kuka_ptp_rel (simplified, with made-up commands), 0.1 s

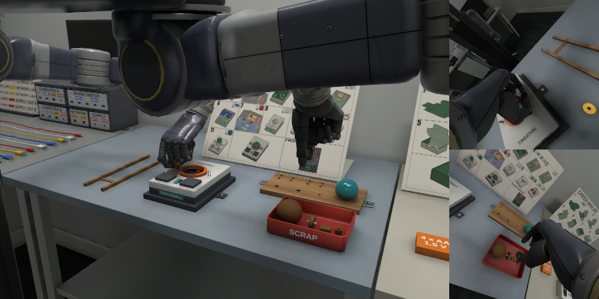R joints 97 100 -87 133 74 -57 45, 370 -294 153, 0 0 -100, 100 0 0, 12, tips 15 28 124, 15 66 126, 6 44 74, -10 40 66, -21 39 59. L joints 5 80 -91 60 107 -111 -135, 422 39 48, 0 0 -100, 97 -24 0, 6, tips 19 -32 107, 18 -61 109, 7 -45 63, -10 -42 56, -22 -42 51. Torso joints 519. Base. Camera -270 -466 382, 83 45 -32, 48 -88 0

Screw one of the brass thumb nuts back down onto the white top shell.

R: PTP_REL {A1 -0.06, A2 0.02, A3 0.01, A4 0.01, A5 -0.02, A6 -0.03, A7 0.07}
R: GRIP(12.2)
L: PTP_REL {A1 1.90, A2 -0.74, A3 1.35, A4 0.76, A5 0.97, A6 1.64, A7 5.56}
L: GRIP(10.3)
L: SET_thumb({thumb_x 0.5, thumb_y 2.2, thumb_z 0.9})
L: SET_index({index_x 0.2, index_y -1.7, index_z 0.2})
